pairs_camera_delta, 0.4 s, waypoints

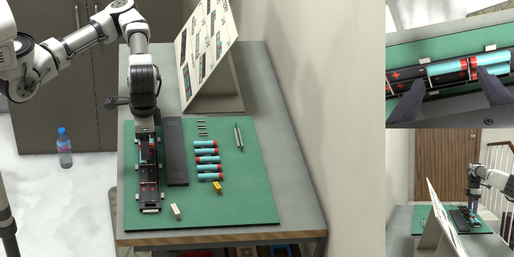R -130 43 1616, -3 74 67, -13 -67 73, 74. Camera 1115, 2 -78 -63

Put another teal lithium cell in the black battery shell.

position x=+77 y=-17 z=+23 rotation rx=+0.0 ry=-30.4 rz=-27.3 grip=+8
